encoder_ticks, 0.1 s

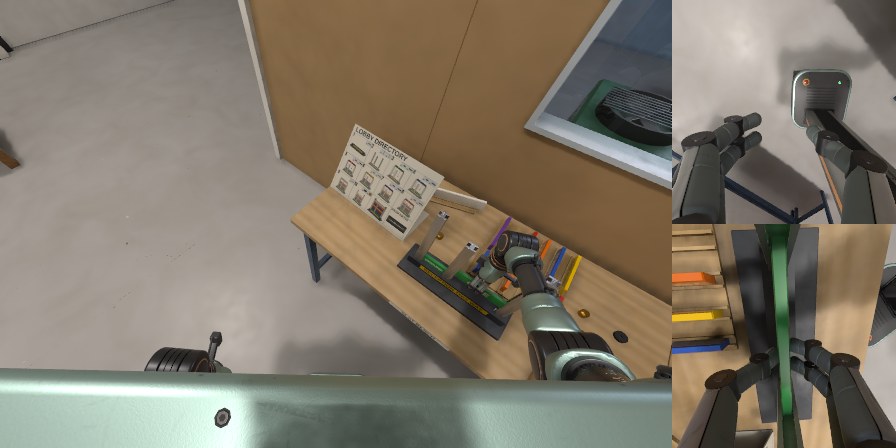R joints 16 24 54 24 -76 -154, 448 -449 114, -5 2 -100, -75 65 5, 6, tips 0 -12 145, 12 11 146, -12 11 146. L joints -52 4 139 1 -87 91, 152 252 241, 0 3 -100, -4 -100 -3, 49, tips 0 34 146, 12 -32 146, -12 -32 146. Torso joints 923. Base. Camera 122 0 942, 55 1 -83, 2 -100 0
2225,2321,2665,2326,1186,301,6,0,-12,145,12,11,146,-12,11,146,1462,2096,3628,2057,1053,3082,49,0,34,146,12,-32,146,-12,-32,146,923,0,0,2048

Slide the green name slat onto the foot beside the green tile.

2263,2301,2561,2307,1254,274,0,0,11,133,12,-8,137,-12,-8,137,1462,2096,3628,2058,1053,3083,50,0,34,146,12,-33,147,-12,-33,147,923,0,0,2048
